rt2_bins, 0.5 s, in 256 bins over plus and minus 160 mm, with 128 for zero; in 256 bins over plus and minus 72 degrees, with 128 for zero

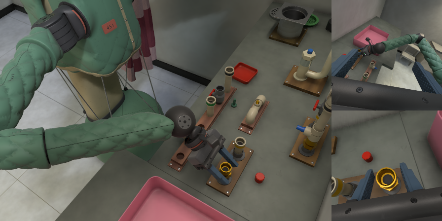R 841 -338 63, 76 1 -65, 1 -100 0, 52. L 642 39 452, 12 -96 -26, -97 -17 18, 110. Base. Camera 954 -723 817, -40 49 -77, 83 56 -8

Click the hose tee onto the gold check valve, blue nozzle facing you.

0 58 126 167 128 128 126 134 127 128 128 128 128 128 0 128 128 128
